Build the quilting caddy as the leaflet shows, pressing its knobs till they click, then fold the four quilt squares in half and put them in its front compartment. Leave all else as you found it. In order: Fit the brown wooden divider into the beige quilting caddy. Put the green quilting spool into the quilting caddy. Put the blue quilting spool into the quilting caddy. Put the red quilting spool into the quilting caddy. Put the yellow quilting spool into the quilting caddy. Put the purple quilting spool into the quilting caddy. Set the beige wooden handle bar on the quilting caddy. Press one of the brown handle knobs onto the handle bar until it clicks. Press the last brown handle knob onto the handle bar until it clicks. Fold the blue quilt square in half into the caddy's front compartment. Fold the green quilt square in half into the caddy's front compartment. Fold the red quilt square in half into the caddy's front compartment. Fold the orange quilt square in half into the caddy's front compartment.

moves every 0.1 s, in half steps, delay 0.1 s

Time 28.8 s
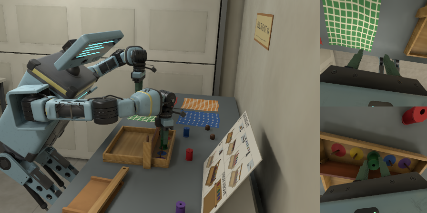C519 R504653572500600500529500404030e444598524 L467621668500600500477500403059e434582737

hold
hold
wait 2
R500492500e500488502
R498482500
R500466500
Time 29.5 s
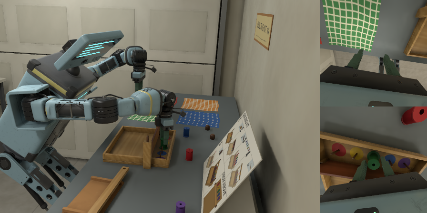C519 R504652572500600500529500404041e444597524 L467622668500600500477500403059e434582737

R500456502
R495452512500506500500
R492456521500514500504
R487466533500522500500
R482474541500530500500
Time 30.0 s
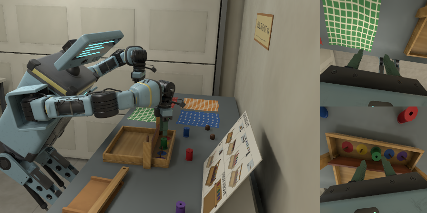C519 R503641576500600500523500403045e444592526 L467621668500600500477500403059e434582737

R480480546500532500500
R480482548500532500505e502480524
R482482547500530500500
R484482541500528500500
R487488529500520502500
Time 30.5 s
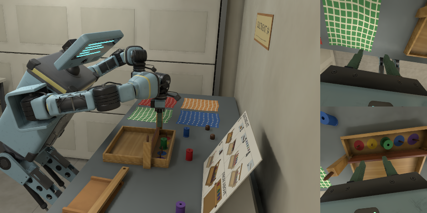C519 R498636588501600500494500400050e444587532 L467621668500600500477500403059e434582737

R492492517500512500500
R497496508
hold
hold
hold
B503502500
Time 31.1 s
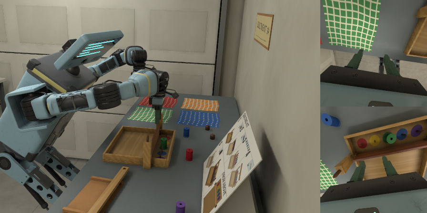C519 R496634591501600500486500401050e445586535 L467622668500600500477500403059e434582737

B510507500
R502502502 B521515501
L506504503500500500500 B531522501
R506504505500500502500 B539528501
B544532501
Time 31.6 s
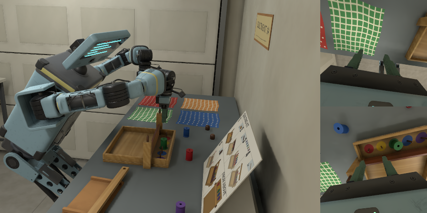C519 R507634597501600500487500401050e453586539 L478621674500600500478500403059e442582741

B545533501
B543531501
B538527501
B530521501
B520514501
